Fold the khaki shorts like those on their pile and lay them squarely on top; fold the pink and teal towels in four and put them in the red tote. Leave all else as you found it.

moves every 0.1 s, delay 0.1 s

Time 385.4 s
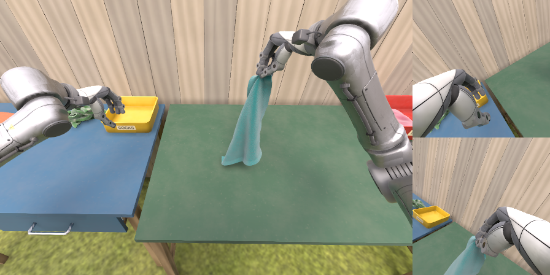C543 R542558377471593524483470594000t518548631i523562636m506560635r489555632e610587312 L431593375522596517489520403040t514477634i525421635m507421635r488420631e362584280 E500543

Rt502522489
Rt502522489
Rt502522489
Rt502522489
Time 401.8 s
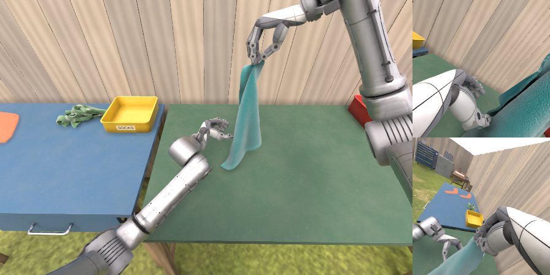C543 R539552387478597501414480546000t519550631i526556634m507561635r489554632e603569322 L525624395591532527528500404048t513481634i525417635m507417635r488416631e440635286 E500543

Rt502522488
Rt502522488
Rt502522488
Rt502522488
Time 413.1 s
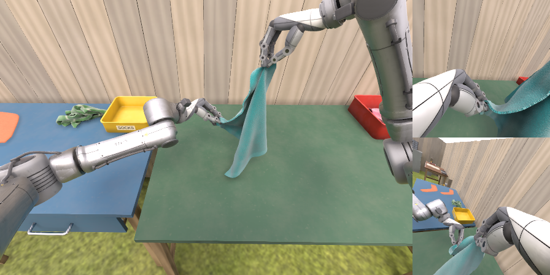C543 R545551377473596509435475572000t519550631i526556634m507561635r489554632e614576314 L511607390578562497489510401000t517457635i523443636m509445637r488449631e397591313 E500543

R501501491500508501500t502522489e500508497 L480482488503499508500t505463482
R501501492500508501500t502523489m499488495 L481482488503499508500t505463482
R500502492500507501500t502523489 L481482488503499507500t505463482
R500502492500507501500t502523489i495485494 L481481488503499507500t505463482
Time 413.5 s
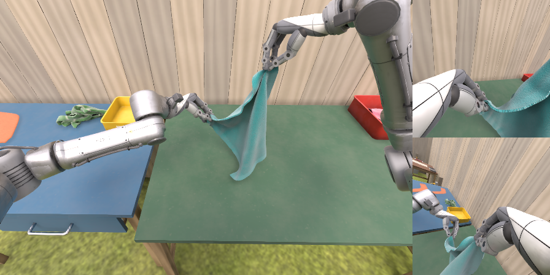C543 R545552374472595512444474579000t519550632i526556634m506561636r489554632e615579312 L502600386571570502490513401000t517457635i523443636m509445637r488449631e390584312 E500543

R500502492500507501500t502523488i495485493r500499500 L481481487503499508500t505463482
R500502492500507502500t502523488 L482481487503499508500t505463482
R500503492500508502500t502523488i497483492m499487494 L482480487503499507500t505463482
R499503492500508501500t502523488 L482480487503499507500t505463482
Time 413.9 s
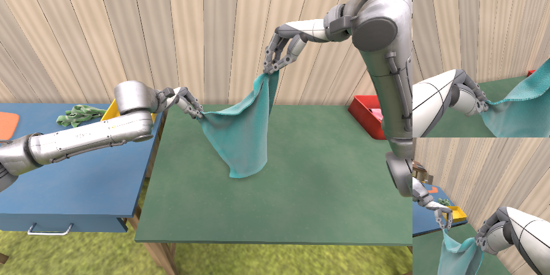C543 R545553372471595515453472584000t519550632i524558635m506561636r489553632e616582310 L495593382564577506490516402000t517457635i523443636m509445637r488449631e383575310 E500543

R499503492500507501500t502523488 L483480487503499508500t505463482e486475496
R498504492500507501500t502523488 L484480487503499508500t505463482e487474496
R498505492500508501500t502523488m501487494 L484480487503499508500t505463482
R497504492500508501500t502523488 L484479487503499508500t505463482
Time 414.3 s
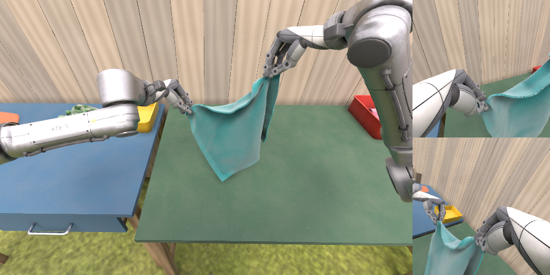C543 R545555369471594519464472589000t519550632i526557635m505561636r489553632e616584309 L486584377554584512490520403000t517457635i523443636m509445637r488449631e377565307 E500543

R497504493500507501500t502523488 L484479487503498508500t505463482
R497505493499507501500t502523488 L485478487503498508500t505463482
R496506493499508501500t502523488 L486478487503499508500t505463482
R496506493500508501500t502523488 L487478487503499508500t505463482
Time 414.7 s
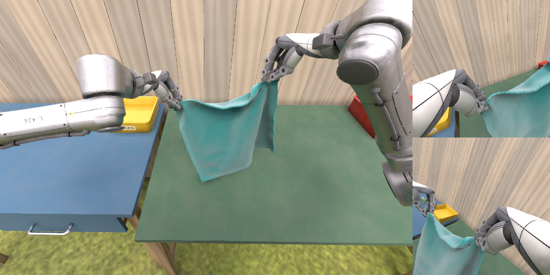C543 R543558367472594521475472593000t519550632i526557635m506561636r489553632e615586309 L479576372543588517490524403000t517457635i523443636m509445637r488449631e373556305 E500543

R495506493500507502500t502523488 L487478486503499507500t505463482
R494506492500507502500t502523488 L487478486503499507500t505463482
R494506493500507501500t502523488 L488479487503499507500t505463482
R494505494500507501500t502523488 L490480489503499507500t505463482
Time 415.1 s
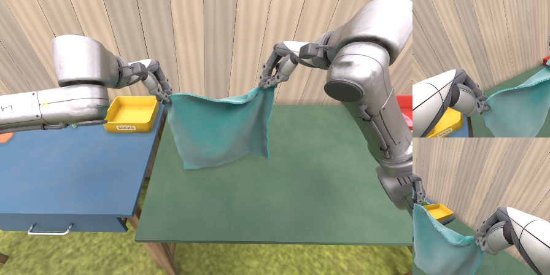C543 R541561364472593524486471595000t519550632i526557635m507561636r489553632e613589309 L473567367534591523489528404000t517457635i523443636m509445637r488449631e370547302 E500543

R495504495500505501500t502523488 L493484491502499506500t505463482
R497503496500503500500t502523488 L495488493501499504500t505463482
R499502497500502500500t502523488 L498494495t505463482
Rt502523488 Lt505463482
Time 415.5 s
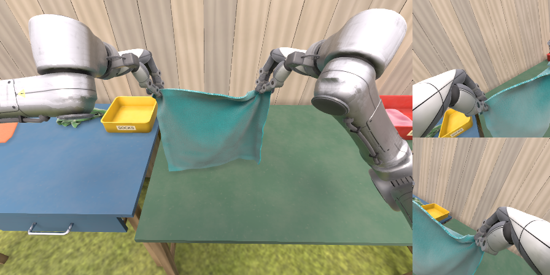C543 R540563363473593526491471595000t519550632i526557635m507561636r489553632e612590310 L471562364528593525489529405000t517457635i523443636m509445637r488449631e370542301 E500543

Rt502523488 L500499499t505463482
Rt502523488 Lt505463482
Rt502523488 Lt505463482
Rt502523488 Lt505463482
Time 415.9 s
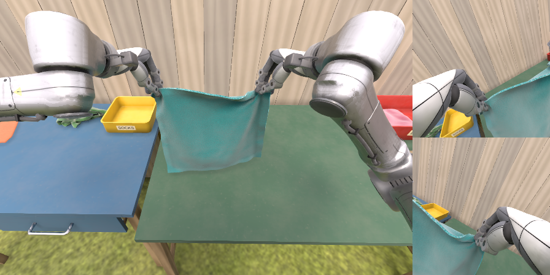C543 R540563363473593526492471595000t519550632i526557635m507561636r489553632e612590310 L471562364528593525489529405000t517457635i523443636m509445637r488449631e370542301 E500543

Rt502523488 Lt505463482
Rt502523488 Lt505463482
Rt502523488 Lt505463482
Rt502523488 Lt505463482
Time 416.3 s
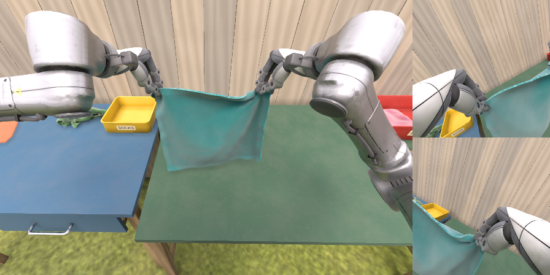C543 R540563363473593526492471595000t519550632i526557635m507561636r489553632e612590310 L471562364528593525489529405000t517457635i523443636m509445637r488449631e370542301 E500543

Rt502523488 Lt505463482
Rt502523488 Lt505463482
Rt502523488 Lt505463482
R501499499t502523488 L501499500t505463482
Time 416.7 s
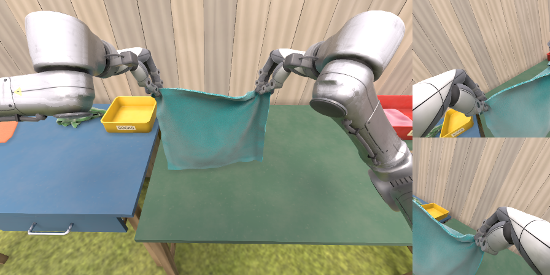C543 R540563363473593526492471595000t519550632i526557635m507561636r489553632e612590310 L471562364528593525489529405000t517457635i523443636m509445637r488449631e370542301 E500543

Rt502523488 Lt505463482e503498502
Rt502523488 Lt505463482
Rt502523488 L500499499t505463482
Rt502523488 Lt505463482
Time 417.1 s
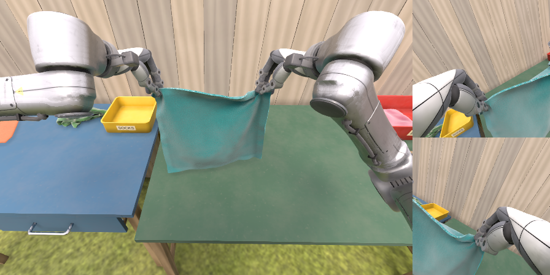C543 R540563363473593526492471595000t519550632i526557635m507561636r489553632e612590309 L471563365528593525489529405000t517457635i523443636m509445637r488449631e370542301 E500543

Rt502523488 Lt505463482
Rt502523488 Lt505463482
Rt502523488 Lt505463482
Rt502523488 Lt505463482
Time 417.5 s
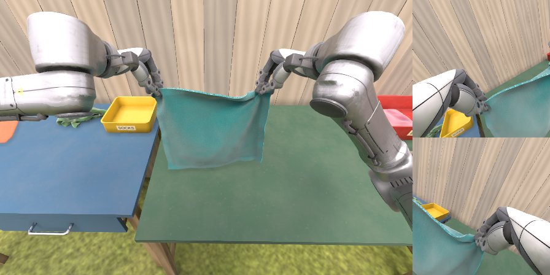C543 R540563363473593526492471595000t519550632i526557635m507561636r489553632e612590309 L471563365528593525489529405000t517457635i523443636m509445637r488449631e370542301 E500543

Rt502523488 Lt505463482
Rt502523488 Lt505463482
Rt502523488 Lt505463482
Rt502523488 Lt505463482
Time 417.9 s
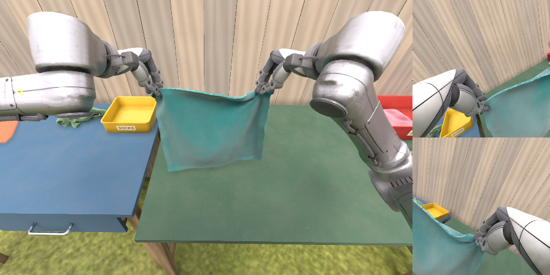C543 R540563363473593526492471595000t519550632i526557635m507561636r489553632e612590309 L471563365528593525489529405000t517457635i523443636m509445637r488449631e370542301 E500543

Rt502523488 Lt505463482
Rt502523488 Lt505463482
Rt502523488 Lt505463482
Rt502523488 Lt505463482
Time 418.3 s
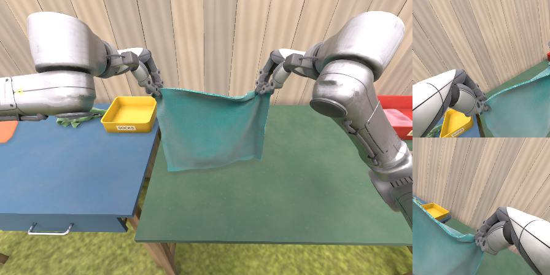C543 R540563363473593526492471595000t519550632i526557635m507561636r489553632e612590309 L471563365528593525489529405000t517457635i523443636m509445637r488449631e370542301 E500543

Rt502523488 Lt505463482
Rt502523488 Lt505463482
Rt502523488 Lt505463482
Rt502523488 Lt505463482
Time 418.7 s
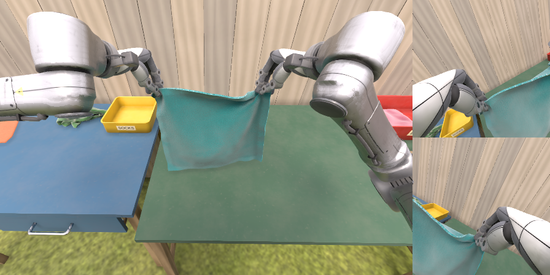C543 R540563363473593526492471595000t519550632i526557635m507561636r489553632e612590309 L471563365528593525489529405000t517457635i523443636m509445637r488449631e370542301 E500543

Rt502523488 Lt505463482
Rt502523488 Lt505463482
Rt502523488 Lt505463482
Rt502523488 Lt505463482
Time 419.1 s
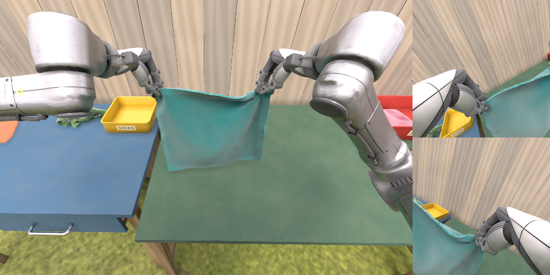C543 R540563363473593526492471595000t519550632i526557635m507561636r489553632e612590309 L471563365528593525489529405000t517457635i523443636m509445637r488449631e370542301 E500543

Rt502523488 Lt505463482
Rt502523488 Lt505463482
Rt502523488 Lt505463482
Rt502523488 Lt505463482
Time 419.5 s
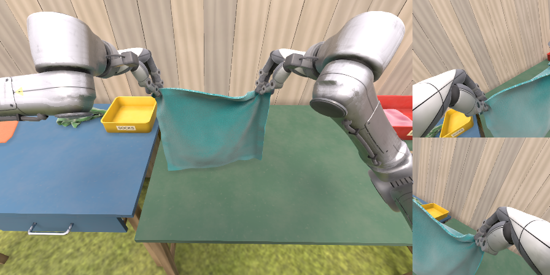C543 R540563363473593526492471595000t519550632i526557635m507561636r489553632e612590309 L471563365528593525489529405000t517457635i523443636m509445637r488449631e370542301 E500543

Rt502523488 Lt505463482
Rt502523488 Lt505463482
Rt502523488 Lt505463482 B499497500
Rt502523488 Lt505463482 B498489500
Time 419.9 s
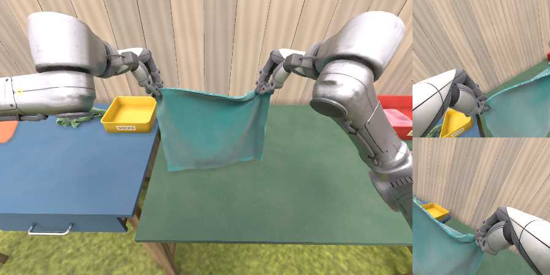C543 R540563363473593526492471595000t519550632i526557635m507561636r489553632e612590309 L471563365528593525489529405000t517457635i523443636m509445637r488449631e370542301 E500543

Rt502523488 Lt505463482 B496479500
Rt502523488 Lt505463482 B494469500
Rt502523488 Lt505463482 B491460500
Rt502523488 Lt505463482 B490452500
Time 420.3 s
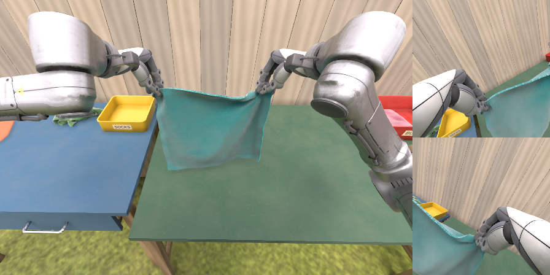C543 R540563363473593526492471595000t519550632i526557635m507561636r489553632e613590309 L471563365528593525489529405000t517457635i523443636m509445637r488449631e371542301 E500543

Rt502523488 Lt505463482 B489445499
Rt502523488 Lt505463482 B488440499
Rt502523488 Lt505463482 B486436500
Rt502523488 Lt505463482 B486433500
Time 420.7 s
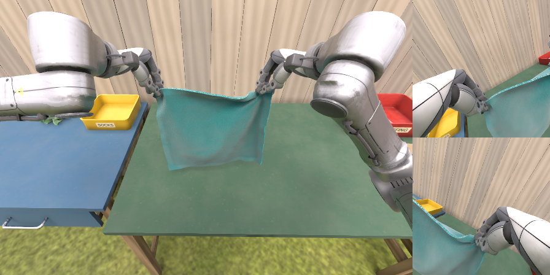C543 R540563363473593526492471595000t519550632i526557635m507561636r489553632e612590309 L471563365528593525489529405000t517457635i523443636m509445637r488449631e370542301 E500543

Rt502523488 Lt505463482 B485431500
Rt502523488 Lt505463482 B486431499
Rt502523488 Lt505463482 B486433499
Rt502523488 Lt505463482 B487436499
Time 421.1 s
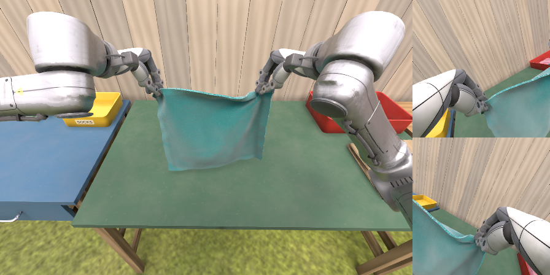C543 R540563363473593526492471595000t519550632i526557635m507561636r489553632e615590309 L471563365528593525489529405000t517457635i523443636m509445637r488449631e373542300 E500543

Rt502523488 Lt505463482 B487441500
Rt502523488 Lt505463482 B489447500
Rt502523488 Lt505463482 B491454500
Rt502523488 Lt505463482 B492462500
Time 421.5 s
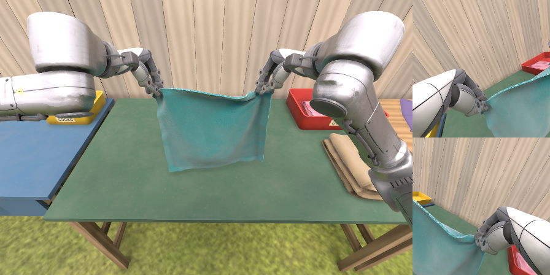C543 R540563363473593526492471595000t519550632i526557635m507561636r489553632e611590310 L471562365528593525489529405000t517457635i523443636m509445637r488449631e369542301 E500543

Rt502523488 Lt505463482 B494472500
Rt502523488 Lt505463482 B496481500
Rt502523488 Lt505463482 B498491500
Rt502523488 Lt505463482
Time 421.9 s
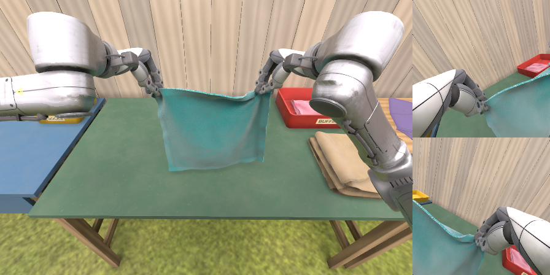C543 R539563363473593526492471595000t519550632i526557635m507561636r489553632e611590310 L470563365528593525489529405000t517457635i523443636m509445637r488449631e369542301 E500543

Rt502523488 Lt505463482
Rt502523488 Lt505463482
Rt502523488 Lt505463482
Rt502523488 Lt505463482
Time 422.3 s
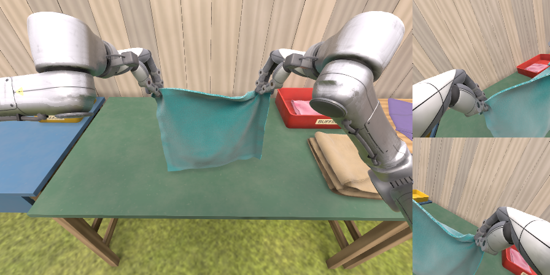C543 R540563363473593526492471595000t519550632i526557635m507561636r489553632e612590309 L471563365528593525489529405000t517457635i523443636m509445637r488449631e370542301 E500543

Rt502523488 Lt505463482
Rt502523488 Lt505463482
Rt502523488 Lt505463482
Rt502523488 Lt505463482
